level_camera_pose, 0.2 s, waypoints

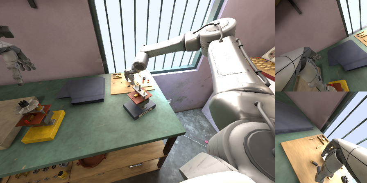R -59 452 625, -2 100 3, -56 -4 82, 22, tips 15 24 122, 17 77 124, 7 47 80, -11 44 71. L -445 220 364, 0 100 0, 46 0 -89, 104, tips 9 10 133, 25 -112 135, 6 -113 135, -11 -113 131. Base. Head -27 41. Camera 496, 0 65 76, 100 0 0
R485613406498600503444496582022t500500500i500500500m500500500r500500500 L389555341500600500546500411104t500500500i500500500m500500500r500500500 B500500500 E500500

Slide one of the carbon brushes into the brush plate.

R483616405498600503444496582015t501505500i501496500r500500499
